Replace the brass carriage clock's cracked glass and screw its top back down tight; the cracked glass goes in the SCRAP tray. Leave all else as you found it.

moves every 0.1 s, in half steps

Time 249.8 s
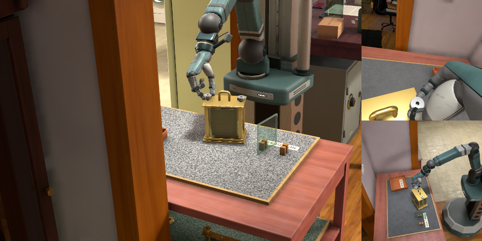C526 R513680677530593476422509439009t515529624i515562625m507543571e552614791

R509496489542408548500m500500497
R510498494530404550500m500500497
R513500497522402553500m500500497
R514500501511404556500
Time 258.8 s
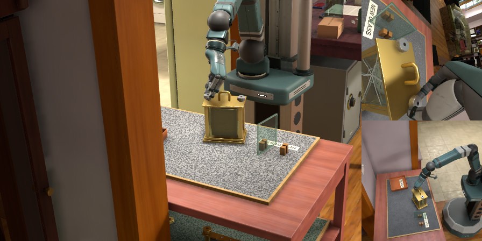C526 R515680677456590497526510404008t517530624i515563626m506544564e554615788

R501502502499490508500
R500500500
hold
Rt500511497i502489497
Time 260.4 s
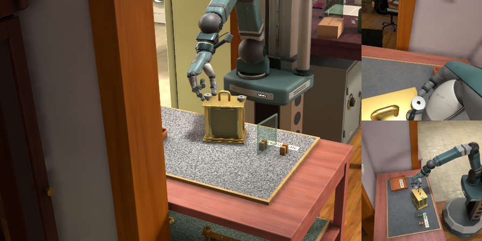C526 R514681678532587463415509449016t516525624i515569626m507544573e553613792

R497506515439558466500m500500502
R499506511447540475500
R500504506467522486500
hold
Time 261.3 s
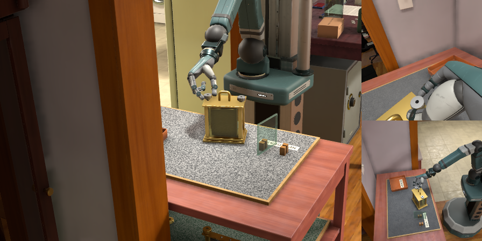C526 R514681678531564430406510468012t515527625i515566626m507543574e556611801

R497498500503500500500t500505500i501492500
R499498498504498502500t500505500i500498499
R502498499510494505500t500505499i501492498
R500496494526482512500t501510497i502488496m500500497
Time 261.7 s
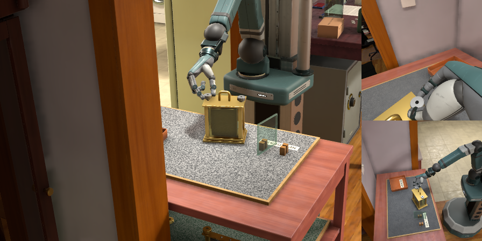C526 R513681678531567433406510467010t515529625i515565626m507544574e556611800

R499494490545468519500t502513496i503483495
R501492486559448531500m500500497
R504492486561428540500i502485496m500500497
R505494488553414547500i502486496m500500497
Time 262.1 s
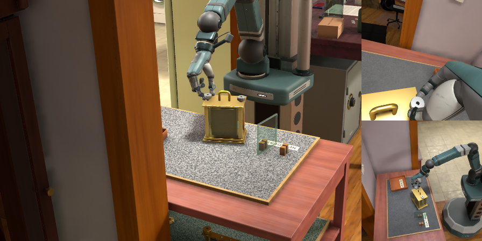C526 R513680677530593476422510439009t515529625i516563626m507544570e552614791

R508496491542408548500m500500497
R512498492530404550500
R513500497522402553500t500514496m500500497
R514500501511404556500
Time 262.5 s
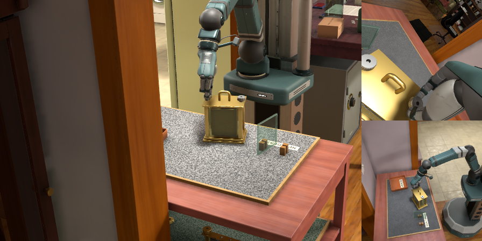C526 R514680677489599511484509402009t516529625i516563626m507544567e551617783

R514502504504410557500m500500497
R510502505499428551500
R507502505494448539500m500501498
R505500503494472524500
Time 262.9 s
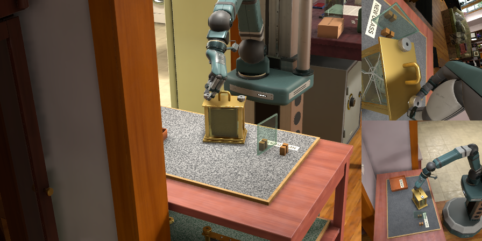C526 R515680677454589496528510405009t516529625i516563626m507545564e554615788

R501496502
R500494500
R500492500
hold
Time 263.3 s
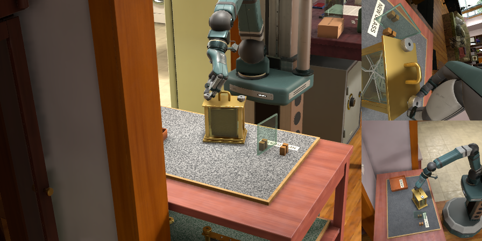C526 R515680677453588495529510405009t516529625i516562626m507545563e555614789

hold
hold
hold
R500502500502504496500t500507498i501493498
R499506498504514489500t500499500i500499500
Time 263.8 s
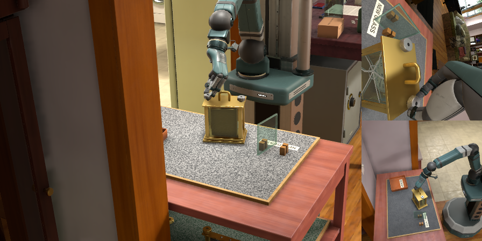C526 R515679677453588495529510405009t516530624i516562626m507545563e555614789

R495504497505534472500t500498500i500502500
R492502497506556458500t501496500i500504500
R489500496502570451500t501495500i500507500m500500502
R487498498497580450500t500496500m500499505
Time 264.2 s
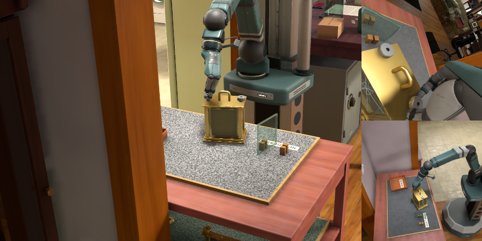C526 R514680677476597509501510400014t516526625i516566626m507545564e552617784

R489498502488586449500t499499500i499502500m500500506
R490500506479590452500t499501500m499500506
R489500509470590452500i500499499m499500505
R492502512462588453500m500499504
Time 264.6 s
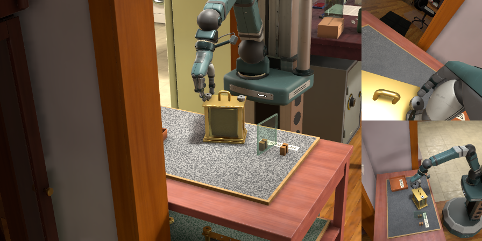C526 R514680677521598495438509422017t515524625i515569626m506544571e551616786

R495504512451584455500m500500502
R496506514439576457500m500500502
R497506515439558466500m500500501
R499506514447540475500
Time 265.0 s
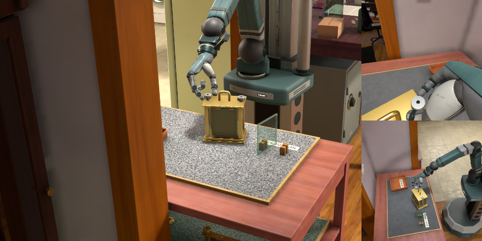C526 R514681678532576443408510461017t515525625i515569625m506544574e555611798

R498504507467520486500
hold
hold
R500500500500500500500
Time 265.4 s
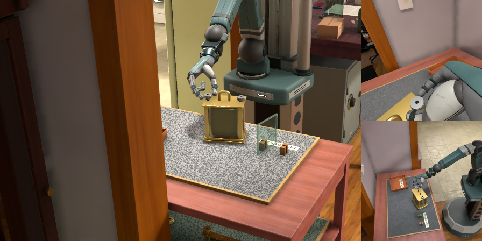C526 R513681678530564430406510468017t515525625i515569625m506544574e556611801

R500500500
Rt500505500i500496500
hold
R500500500503498500500t500505500i500496500
R499498498506498500500t500505500i500496500
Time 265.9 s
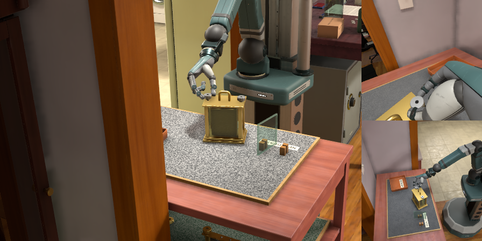C526 R514681678531565430406510468011t515529625i516566625m506544574e556611801

R499498498511494504500t500501500i500499500
R500496494526482512500t500505498i500495498m500500499
R499494490544468520500t501511496i501491497m500500497
R501494486557448533500t501513496i502488497
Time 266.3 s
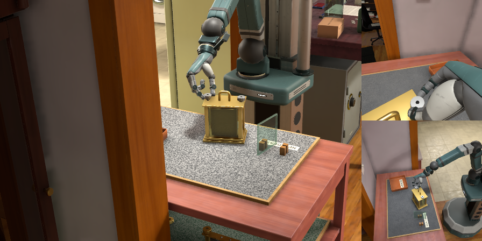C526 R513680678532583454411510454009t515530624i515564625m506544572e555612797

R503492485561428540500m500500497
R504494486553414547500m500500497
R508496488542408548500m500500497
R511498491530404550500m500500497
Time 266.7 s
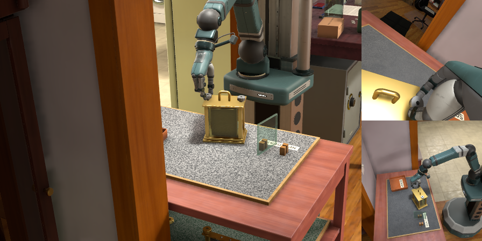C526 R514680677512599504452509413009t515530624i516563625m506544569e551616785

R512500495522402553500
R513500500511406556500t501513496m500500497
R513502502504410557500
R511502504499428551500m500500497
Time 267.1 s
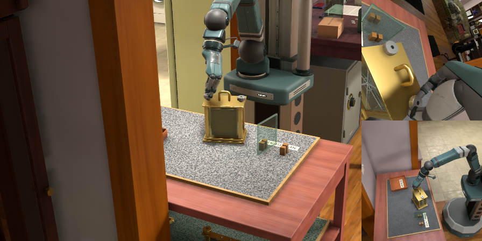C526 R514680677471595507507509401009t516530624i516564625m507544566e553616785

R508502503496448541500
R505500503495472522500
R503496500498490507500i501490497m500501499
hold
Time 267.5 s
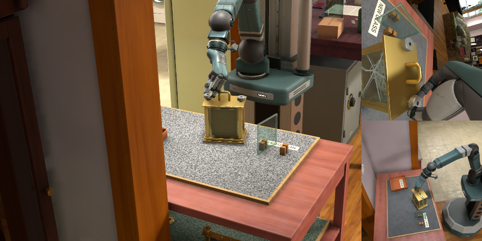C526 R515680678453588495529510405009t516530624i516564625m507544564e555614789

R500494500500500500500
R500494500
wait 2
Ri501489497
Rt500510498i501491498
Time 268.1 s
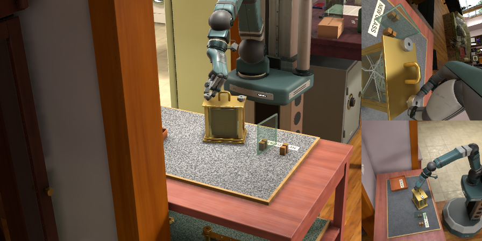C526 R515679677453588495529511405008t516531624i516563625m507545563e555614789

R500502497500506494500t500503499i501497499
R497504497502514487500t500499500i500501500
R496504495505534472500t500497500i500503500
R493502495506554458500i500504500
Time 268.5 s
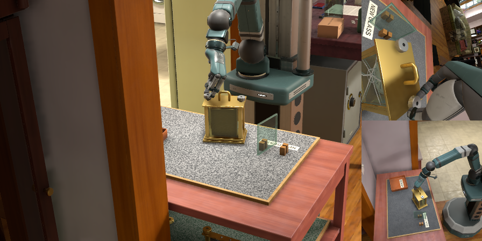C526 R515680677462593502518510402012t516528624i516565625m507545563e553615787

R489500496502570451500
R487498498497580450500i500501500
R489498502488586449500
R490500503479590452500
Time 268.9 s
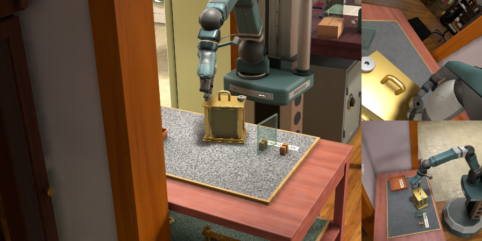C526 R514680677497599511473510404015t516526624i516568625m507545563e551618783

R489500509470590452500t501499500m500500501
R492502512461588455500t500499500i500501500m500499505
R496504514451584455500m500500506
R495506515441574459500t499499500m500500506
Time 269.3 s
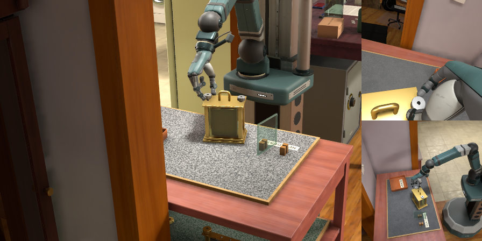C526 R514680677529593477422509438015t516526624i516568625m507544566e553613792

R496508514439558466500i499501500m500500505
R498506513445540473500m500499504
R499504508469522485500m500499503
R500502503488508495500
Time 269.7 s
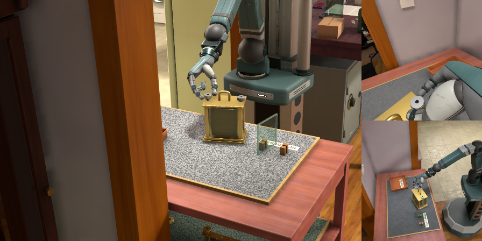C526 R514681679531565431406511468016t516525624i515569625m507543573e556611801

hold
hold
R500498500t499504500i500496500
R498498501503498500500
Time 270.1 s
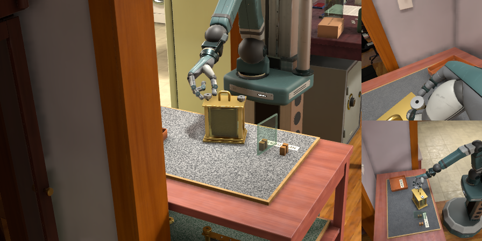C526 R514681678530564430406510469014t515526624i515568625m507543573e556611801

R499498498505498503500t500504500i500495500
R500498497510494505500t500504500i500495500
R500496494528484511500t500499500i500499500
R499494490545468519500t501504499i501495499
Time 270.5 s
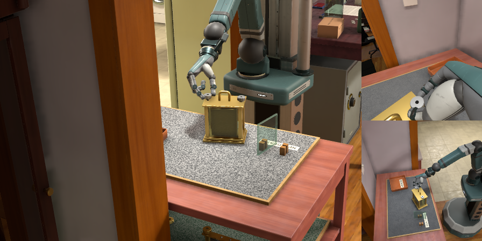C526 R513681678531569435407510466010t515529624i515565626m507543573e556611799

R501494486557446533500t501509497i502490497m500500497
R503494485561428540500t501513496i502487496
R504494486553416547500t500511497i501490497m500500497
R506496489542408548500t500512497i501490497m500500497
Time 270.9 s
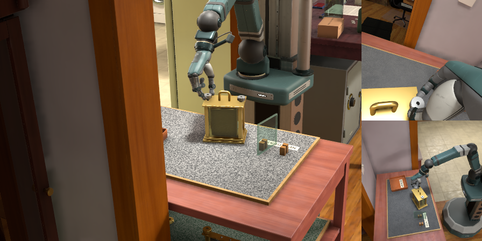C526 R513680677524596490432509427009t516529624i515563625m507543571e551615787

R510496494530404550500t501513497m500500497
R513498497522402553500i502490497m500500497
R513500500511404556500m500500497
R513502502504410557500
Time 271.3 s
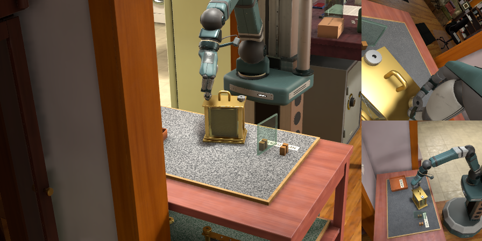C526 R514680677489599511484509402009t516530624i516563625m507543567e552617784

R512502505498428552500t500512497m500500497
R510504505493448541500
R505500503495472522500
R500496500499490508500i501489497m500501499
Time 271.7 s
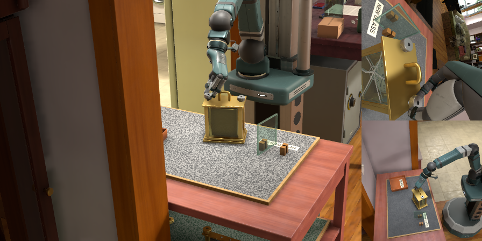C526 R515680678453588495529510405008t515530624i516564625m507543564e555614789

R499496498
R500494500
hold
hold
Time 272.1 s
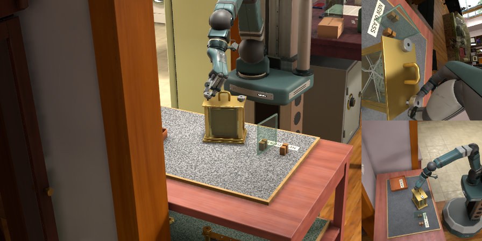C526 R515679677453588495530510405009t515530624i516564625m507544563e555614789

hold
R494486502500502500500
R484476509500504500500
R460496521499512498500
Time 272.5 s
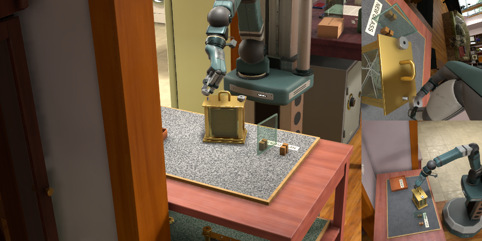C526 R512676679453588496528510404009t515530624i515564625m507544563e555614790

R435524532499518496500
R416550541499522496500
R409566544497524497500
R410576546497524497500
